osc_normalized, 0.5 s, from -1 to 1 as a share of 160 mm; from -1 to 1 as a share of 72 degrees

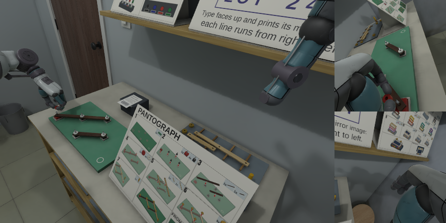R 590 -98 522, 0 -1 -100, 87 -50 0, 119, tips 21 -14 152, 30 130 154, 6 130 155. L 321 765 70, 1 -3 -100, -61 79 -3, 5, tips 24 -39 134, 27 -72 136, 9 -55 81. Base. Camera 334 -136 609, 48 66 -58, 83 -56 6

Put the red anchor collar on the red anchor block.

[0.000, 0.000, 0.000, 0.000, 0.000, 0.000, -1.00, 0.000, 0.000, 0.000, 0.000, 0.000, 0.000, 0.000, 0.000, 0.000, -0.013, 0.008, 0.001, 0.000, 0.000, 0.000, 1.00, 0.007, 0.008, 0.001, 0.001, -0.006, 0.002, 0.000, 0.000, 0.017, 0.000, 0.000, 0.000]
